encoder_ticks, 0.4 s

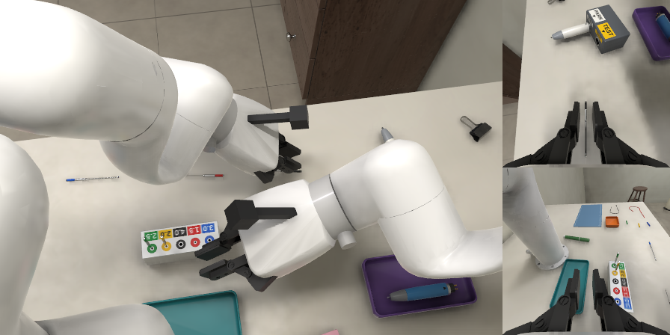R joints 19 17 43 131 111 35 -144, 236 198 146, -24 87 -42, 97 23 -8, 18. L joints -10 13 29 141 69 38 -136, 421 91 59, -5 -68 -73, -100 7 1, 18. Camera 78 166 768, 42 -2 -91, -5 -100 0
2269,2243,2538,3542,3314,2444,409,18,1937,2195,2381,3653,2831,2481,505,18

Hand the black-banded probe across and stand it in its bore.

2269,2243,2537,3542,3312,2445,410,18,1938,2203,2382,3652,2842,2471,493,18
